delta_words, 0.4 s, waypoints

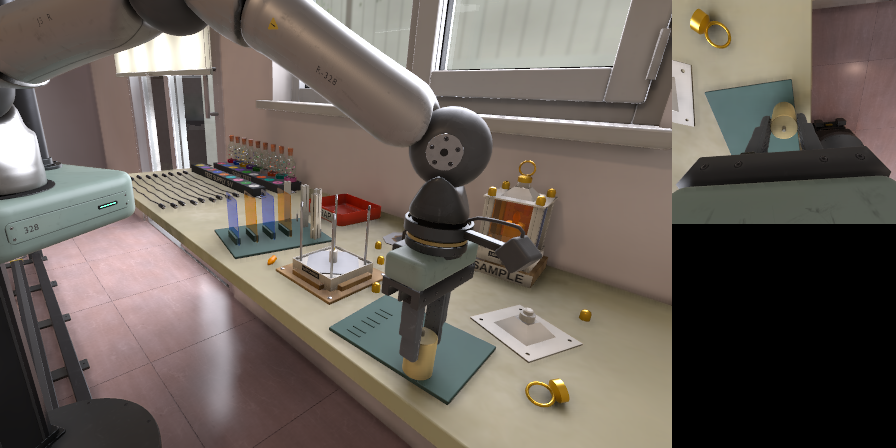R 113 264 354, 0 100 0, -73 0 -68, 36. Base. Camera 1052, 2 33 94, 100 -5 0

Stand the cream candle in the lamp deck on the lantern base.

R up 14 tipaway 0 close 3 B500500500
